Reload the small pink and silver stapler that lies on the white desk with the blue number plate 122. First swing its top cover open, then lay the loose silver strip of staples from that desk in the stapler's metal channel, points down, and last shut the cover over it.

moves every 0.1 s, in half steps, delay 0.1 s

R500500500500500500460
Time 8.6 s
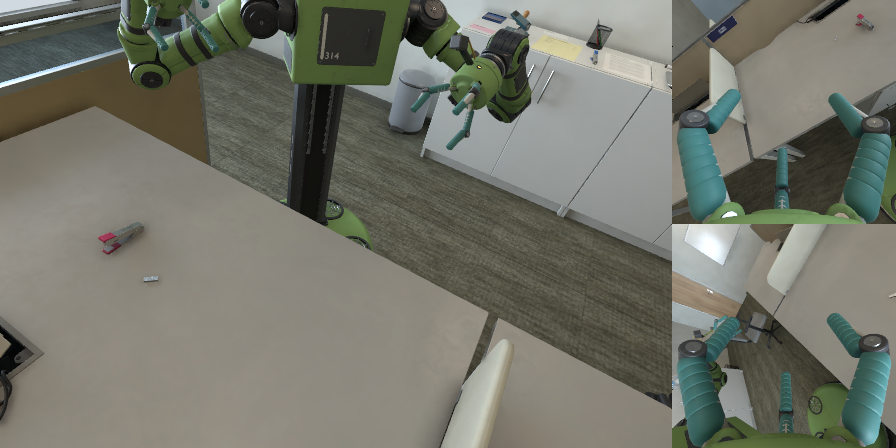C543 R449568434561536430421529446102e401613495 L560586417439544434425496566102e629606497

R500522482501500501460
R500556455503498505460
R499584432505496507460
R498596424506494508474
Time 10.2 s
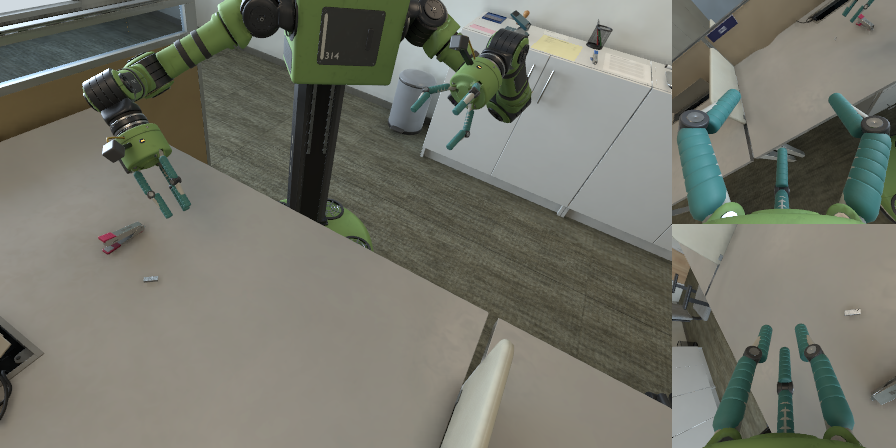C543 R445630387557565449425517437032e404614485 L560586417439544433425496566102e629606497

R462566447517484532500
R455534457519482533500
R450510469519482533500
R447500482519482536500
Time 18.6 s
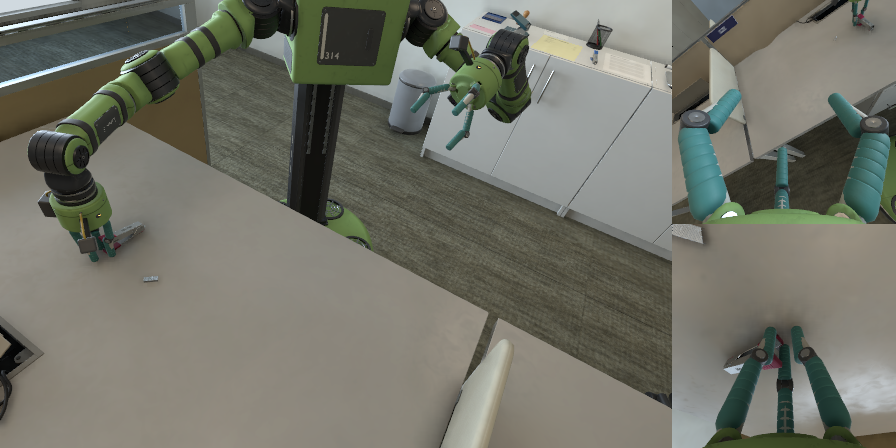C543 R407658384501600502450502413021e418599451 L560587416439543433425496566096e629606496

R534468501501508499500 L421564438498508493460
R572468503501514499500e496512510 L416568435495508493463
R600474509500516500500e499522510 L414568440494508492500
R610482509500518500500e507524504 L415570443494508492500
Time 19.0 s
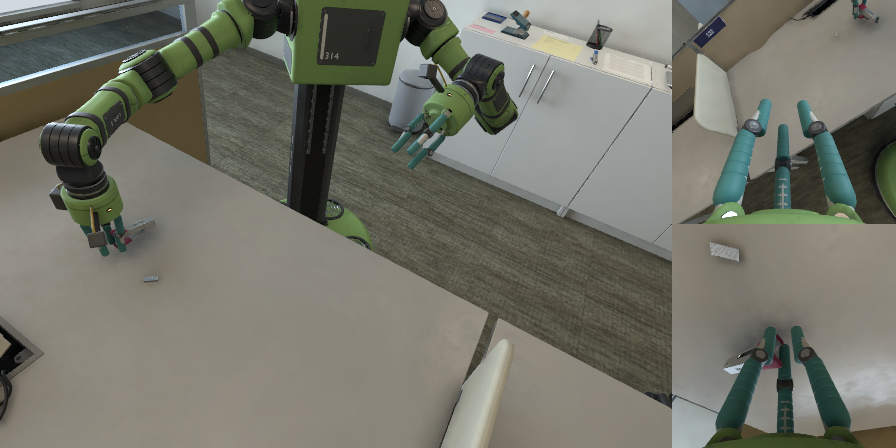C543 R415652384501600502445502416021e417599453 L545598405438545436428501570026e620611488

R611490508501518499500e517524496 L413570447494510489500
R612496506501518499500 L409574451494512489500
R612498506501518499500 L408574458492514488500
R614500508501518499500 L406576464491514486500
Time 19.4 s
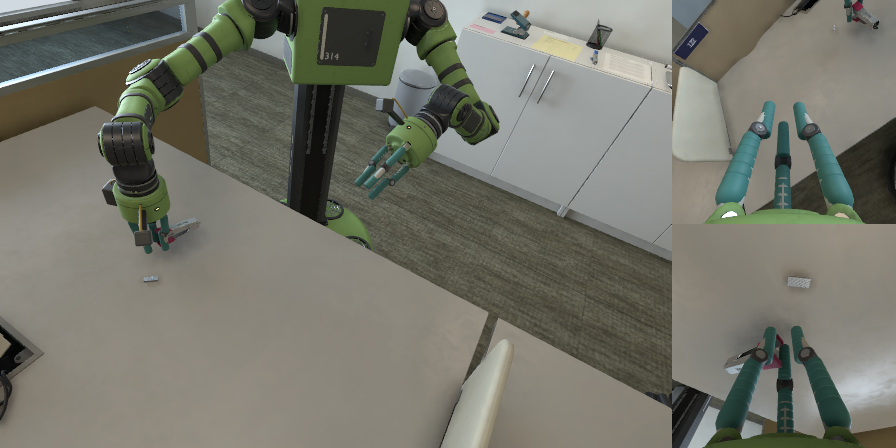C543 R436651386501600502436502423021e419603453 L529611395436547439434508575026e607615479

R612502509501518499500 L405576474491516484500
R611504508500518500500e538510478 L403578483490518481500
R611508508500518500500 L403578494489522479500
R607510507500518500500 L404580505487524478500
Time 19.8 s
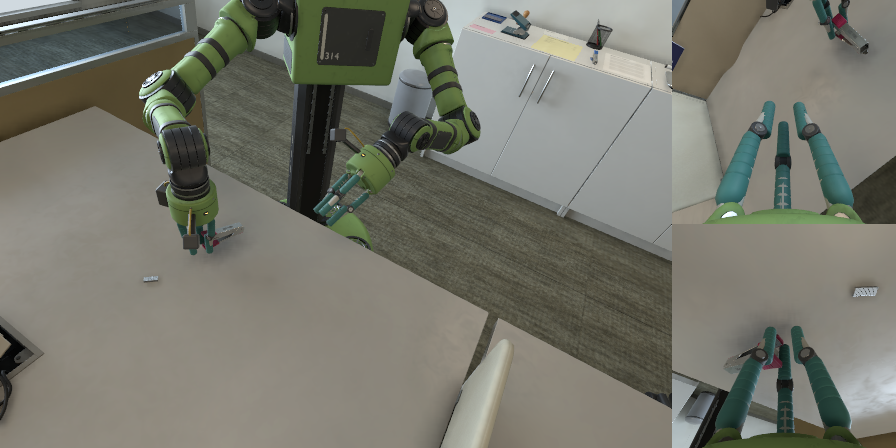C543 R459651387501600502426502433021e428607448 L508628390435551444446521582026e591618472

R588516506501518499500e536506481 L408578522484526475500
R564520503500516500500 L413574535486526474500
R533524502499512499500 L427564542487526475500
R513526501 L443550543489522479500
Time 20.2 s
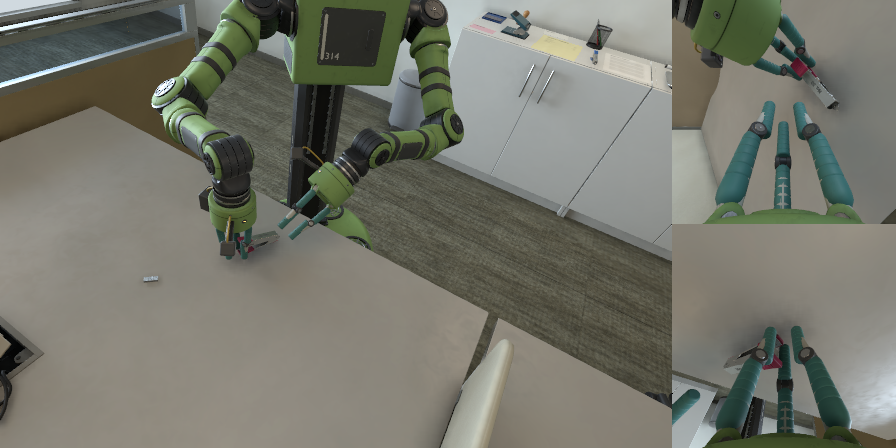C543 R472654388501600502420502440021e433608445 L494640395434556449463534586026e583619471

R501522501 L469530529492514488500
R500514500 L487512515497506495500
hold
hold
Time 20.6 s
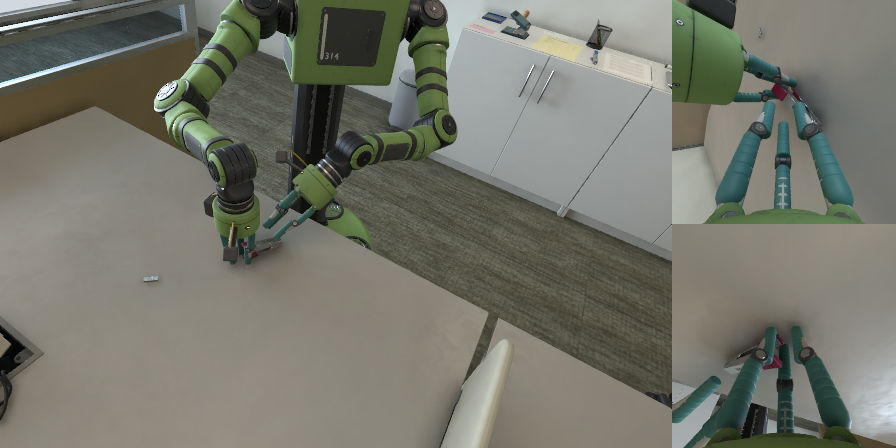C543 R473658388502600501419502441021e434610446 L488645399435559452473541587026e579620471

hold
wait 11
L491512492
L482522484500502500500
L476526482
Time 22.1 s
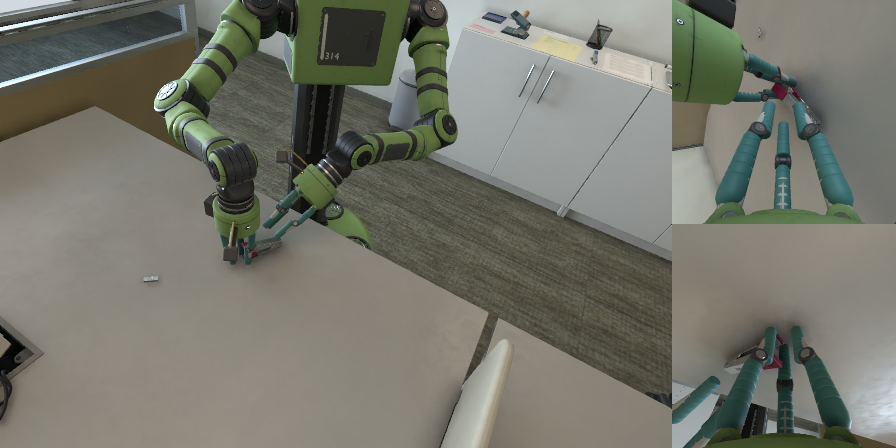C543 R473658388502600501419502441021e434610446 L488646399435559452473540587026e579620471

L476520484
L482516487
L488512492
L494506495
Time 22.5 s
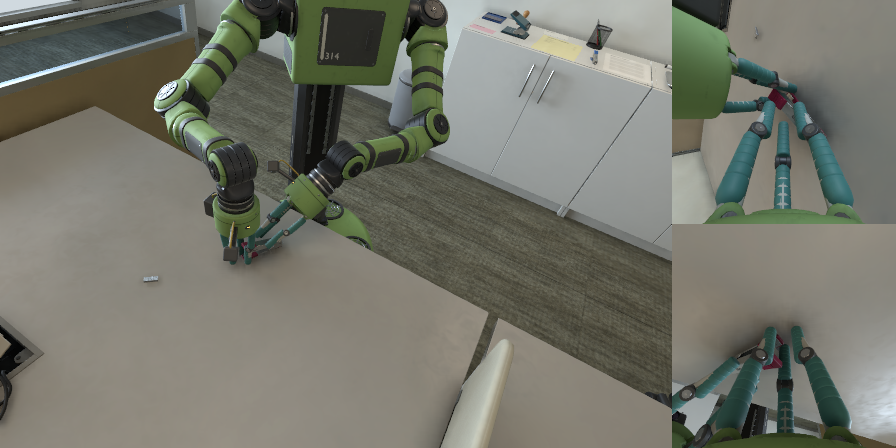C543 R473658388502600501419502441021e434610446 L484650396434559453474540588026e573619470

hold
hold
L500500500500500500486
hold
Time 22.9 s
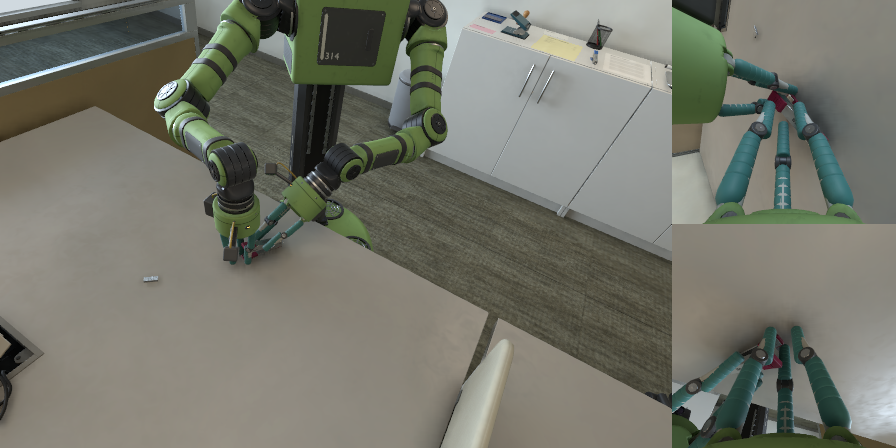C543 R473658388502600501419502441021e434610446 L483651395434559453473540587026e572619470

hold
hold
hold
L504496501499500501500
L509492505496500504500
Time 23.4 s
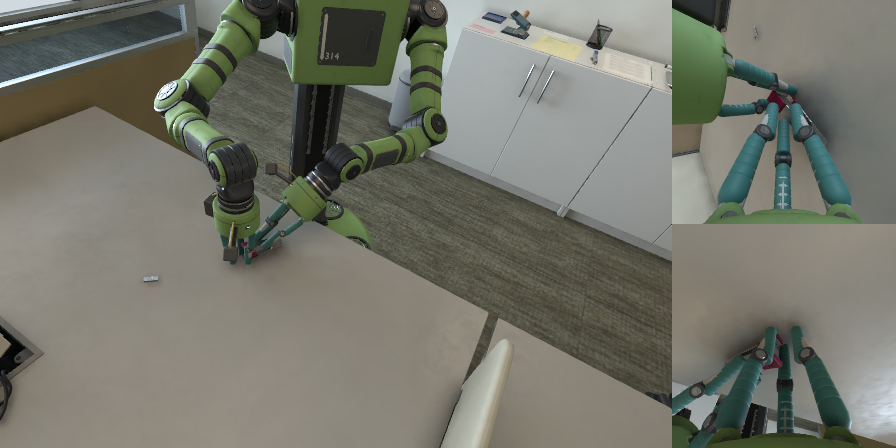C543 R473658388502600501419502441021e434610446 L483651395434559453473540588017e572619470

L512490508495500506500
L513488509495500506500
L512486508497500506500
L512486508497500506500
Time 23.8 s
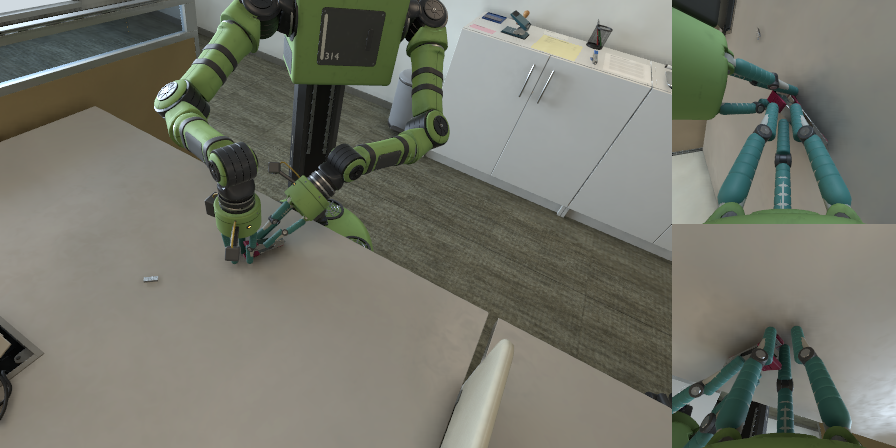C543 R474657389503600502420504441021e434610446 L484650396432555451472542586017e575621471

L510484506491500513500
L510488506483500522500
L509490505479500530500
L509488505479500530500
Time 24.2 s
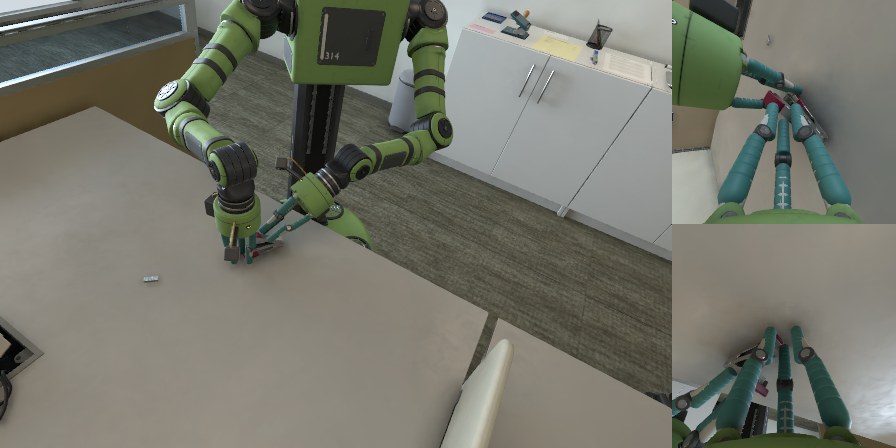C543 R473658389503600501419503441021e434610446 L486647398428546448469544584017e579624474

L510488506479500530500
L509488508478500531500
L510490509478500531500
L509494508479500530512
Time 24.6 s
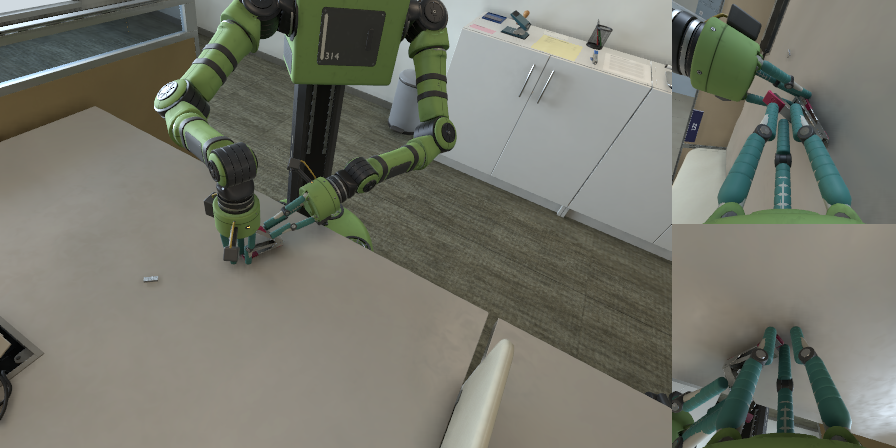C543 R473658388502600501419502441021e434610446 L487645399421524444459549577017e584628479

L510498504488500519500
L507500501495500509500
hold
hold
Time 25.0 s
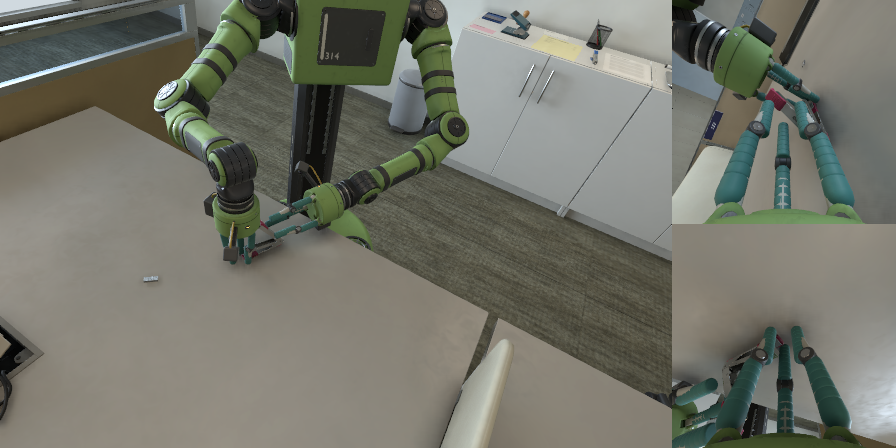C543 R473658388502600501419502441021e434610446 L489644400419507442452550572029e589622475

hold
hold
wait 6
L493486493499504501500
L485474490499506501500
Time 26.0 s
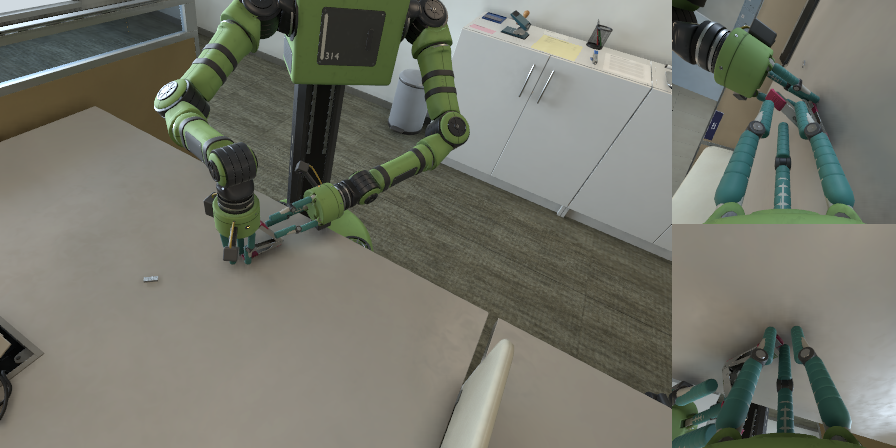C543 R473658388502600501419502441021e434610446 L489644400419507442452550572029e589622475

L482468487
L485478492
L491486495
hold
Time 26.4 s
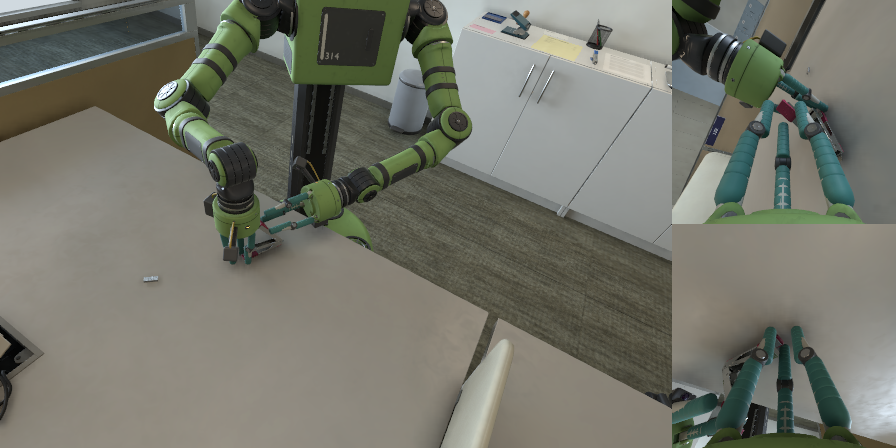C543 R473658388502600501419502441021e434610446 L487639398417506444454550573029e587618471

hold
L500500500500500500489
hold
hold
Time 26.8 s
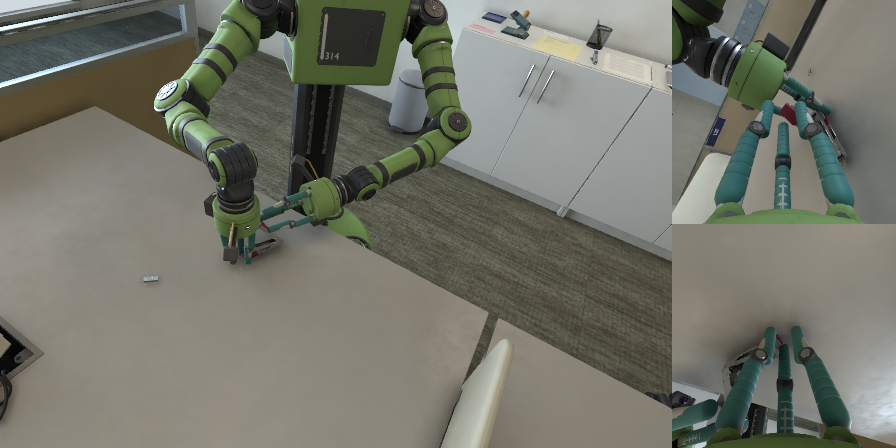C543 R473658388502600501419502441021e434610446 L486639398417506444454550573025e587618471

hold
L501500499
L507496504501500499500
L515492508504500496500
L525490517507500493500
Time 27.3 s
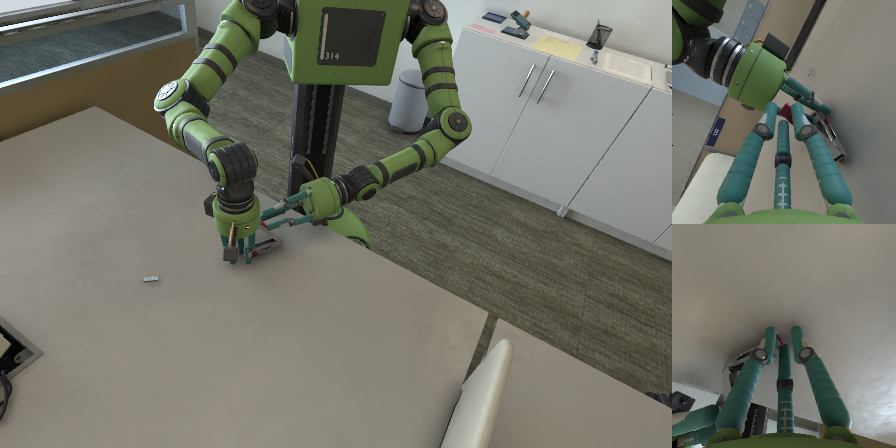C543 R473658388502600501419502441021e434610446 L486638398417506444454550573020e587618472

L532490521506500490500
L540494527506500490500
L543498527508500488500
L545506527508500488500
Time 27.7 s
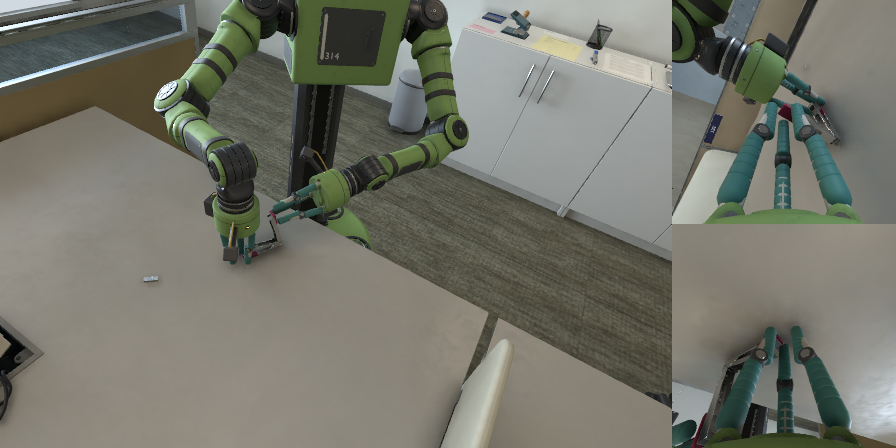C543 R473658388502600501419502441021e434610446 L492637402418514445457549576018e591627480

L543514527508500488500
L538522526508500488500
L524518516505500491500
hold
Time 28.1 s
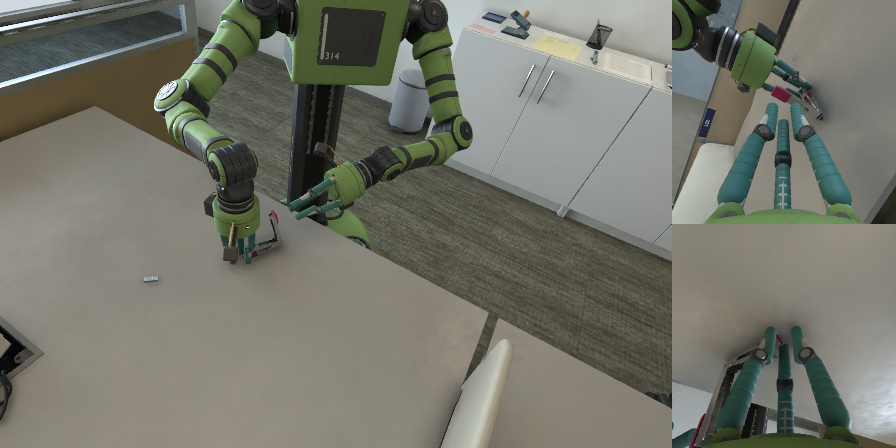C543 R473658388502600501419502441021e434610446 L500639407419523445461549578018e597630486

hold
hold
L500500500
hold
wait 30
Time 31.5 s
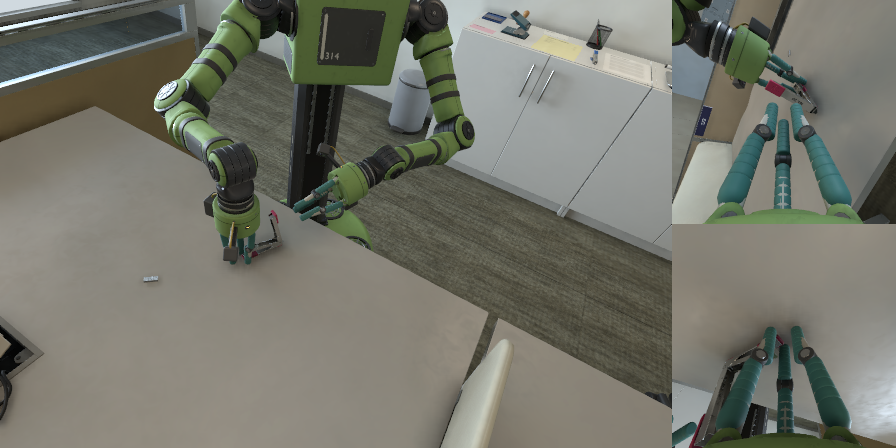C543 R473658388502600501419502441021e434610446 L502640408420525446462549579018e598630487

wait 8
L481494488497500503512
L460488475495498509500
L446484468494498510500
L447490466494498510500
L457494473492500512500
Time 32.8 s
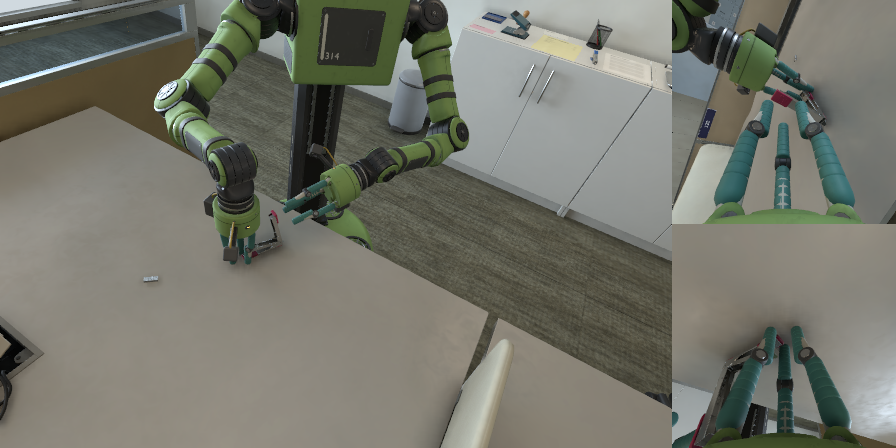C543 R473658388502600501419502441021e434610446 L496638405419520445459549577030e593630484

L468498479494500510500
L485500487496498507500
hold
hold
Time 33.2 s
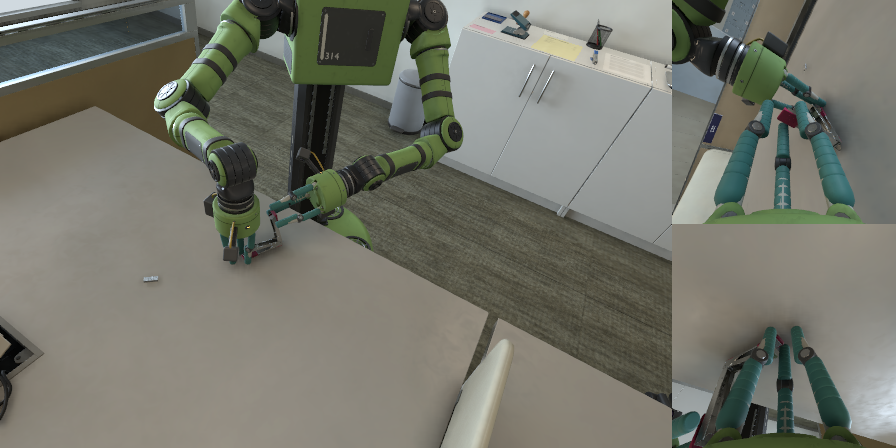C543 R473658388502600501419502441021e434610446 L489637400418513444456550575030e588628480

hold
L499500499
hold
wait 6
L500500500500500500488
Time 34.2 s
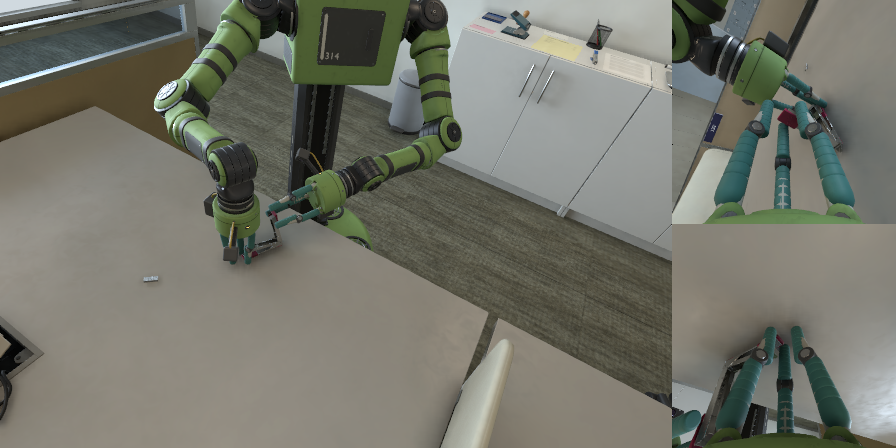C543 R473658388502600501419502441021e434610446 L489637400419512443455549575030e587628480

hold
hold
hold
L503500503
L510500506501500499500
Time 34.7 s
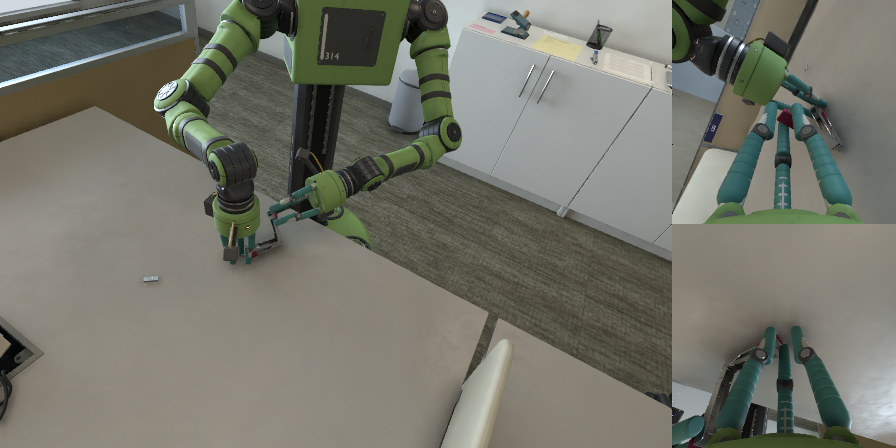C543 R473658388502600501419502441021e434610446 L489637400419512443455549575020e587628480

L518498513504500496500
L528500520505500491500
L535504523506500490500
L540510525508500488500
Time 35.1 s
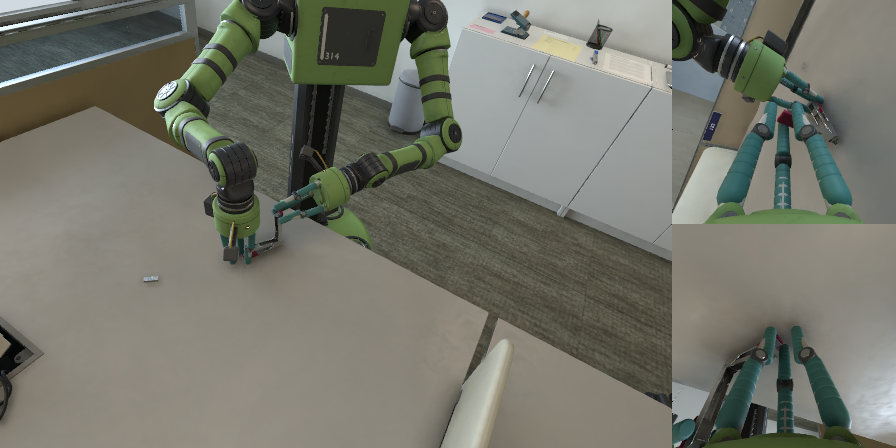C543 R473658388502600501419502441021e434610446 L492637402419516444457549576021e589630483

L538516526508500488500
L537524525508500488500
L534530522508500488500
L530534521509500490500
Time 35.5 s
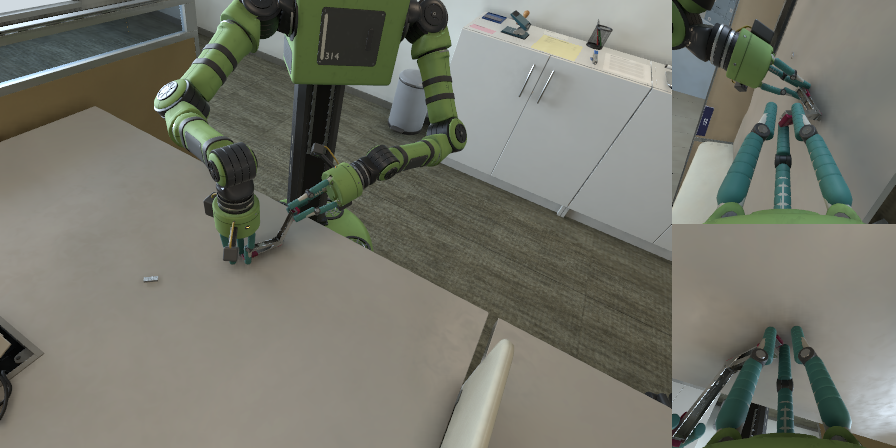C543 R473658388502600501419502441021e434610446 L499640407421525444461549578021e595632488

L527538518509500490500
L522542517508500488500
L518542513508502488500
L512540508508502488500
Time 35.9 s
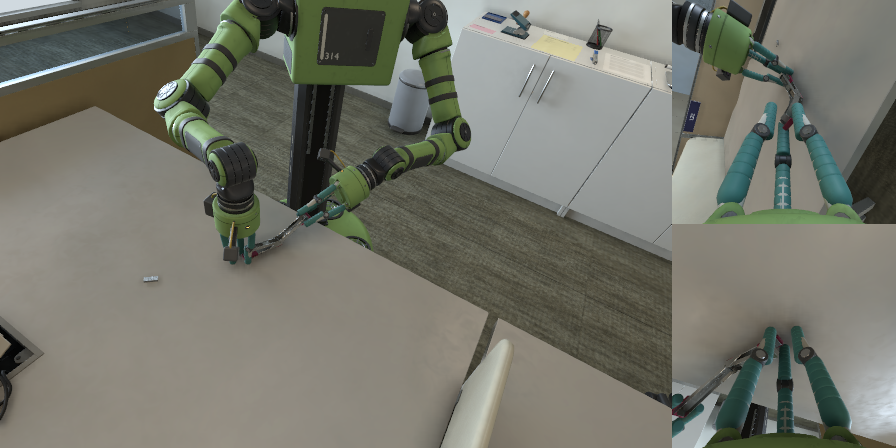C543 R473658388502600501419502441021e434610446 L504646411423533446464547580021e598633491

L509536505508500491500
R499500499 L506528503505500494500
L503520503504500496511
hold
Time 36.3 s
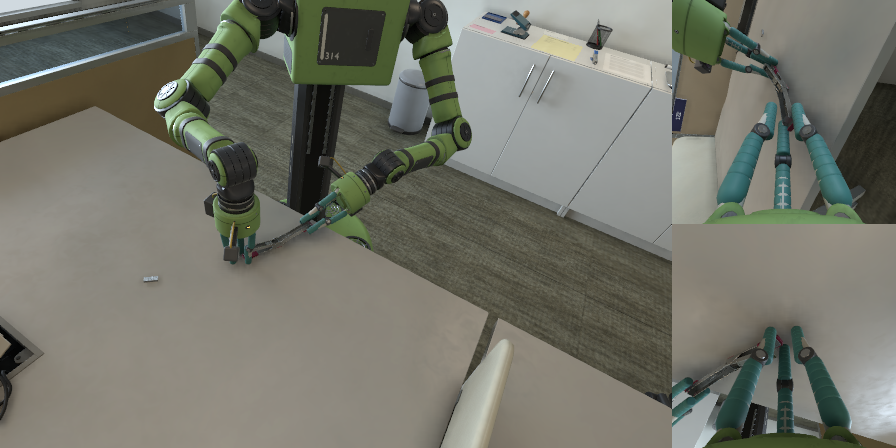C543 R473658388502600501419502441021e434610446 L506653412425539447466546582021e599633491

hold
hold
hold
hold
R500500500500500500510
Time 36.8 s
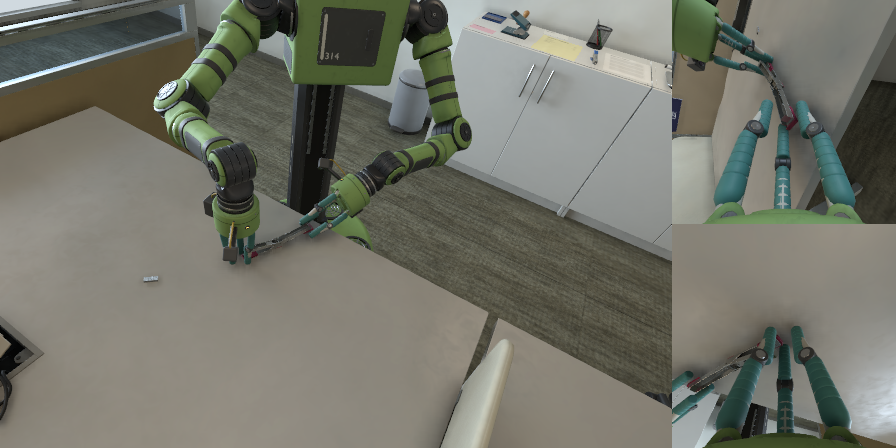C543 R473658388502600501419502441021e434610446 L506654412425541448467546583032e599633491

R500500500500500500507
hold
hold
hold
R496486496
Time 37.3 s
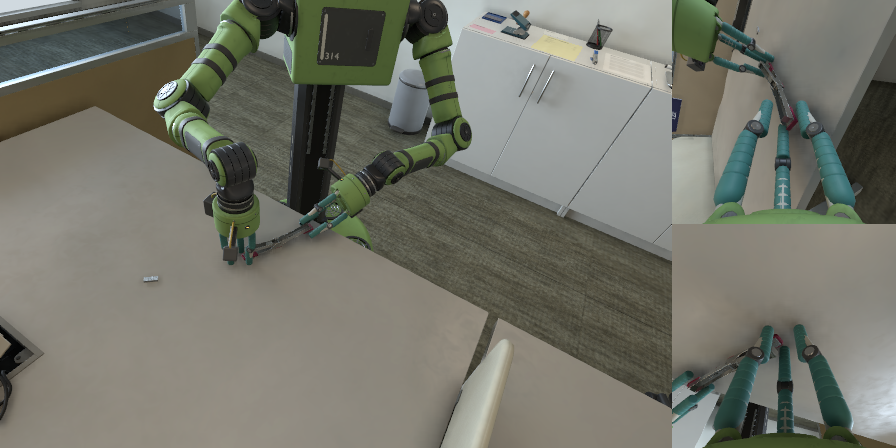C543 R473658388502600501419502441028e434610446 L506654412425541448467546583032e599633491

R487466491
R468442479497506503500
R446430470497516506493 L500500500
R424434462496522510500
